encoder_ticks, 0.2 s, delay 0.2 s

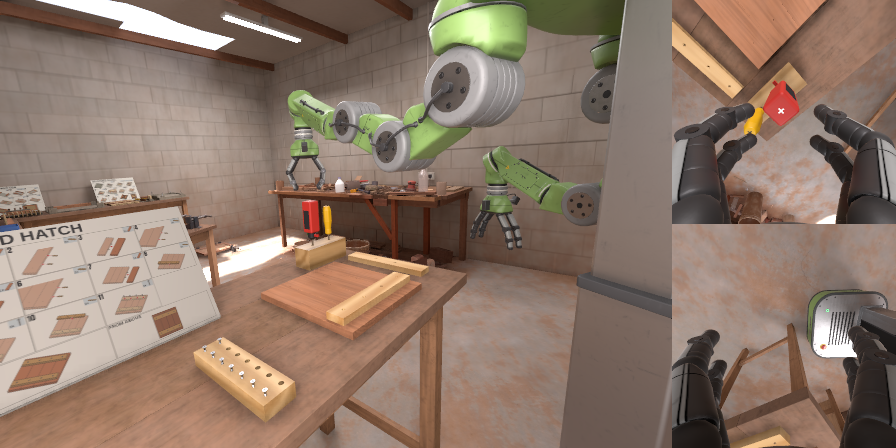R joints 5 -39 83 71 116 153 -69, 409 -226 73, 0 0 -100, -100 1 0, 126, tips 18 -74 147, 18 74 147, -18 75 146, -18 -74 147. L joints 12 63 38 13 118 150 1, 671 324 278, -1 0 -100, 27 96 0, 60, tips 19 38 147, 18 -38 146, -18 -38 147, -18 38 146. Torso joints 691. Base. Camera -324 585 364, 92 -33 -21, -35 -94 -6
2106,1600,2992,2858,3364,3789,1262,126,18,-74,147,18,74,147,-18,75,146,-18,-74,147,2185,2761,2477,2193,3395,3751,2055,60,19,38,147,18,-38,146,-18,-38,147,-18,38,146,691,0,0,2048

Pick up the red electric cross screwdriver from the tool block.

2106,1600,2992,2858,3364,3789,1262,126,18,-74,147,18,74,147,-18,74,146,-18,-74,146,2184,2708,2477,2241,3411,3730,2074,60,19,38,147,18,-39,146,-18,-39,146,-18,38,146,691,0,0,2048
